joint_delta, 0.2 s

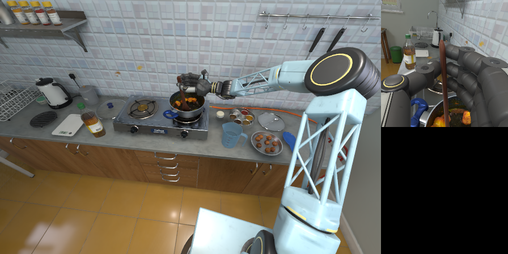R joints 11 47 42 96 85 52 -52, 742 486 378, 4 100 -4, 100 -4 5, 1, tips 0 -15 175, 30 7 177, 0 9 177, -30 12 178. Torso joints 515. Base. Head 16 48. Camera 16 224 845, 65 18 -74, 27 -96 0

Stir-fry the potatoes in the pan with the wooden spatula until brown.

R460523492454490497521499t500526486i500489495m500482491r500480491 T502 B500500500
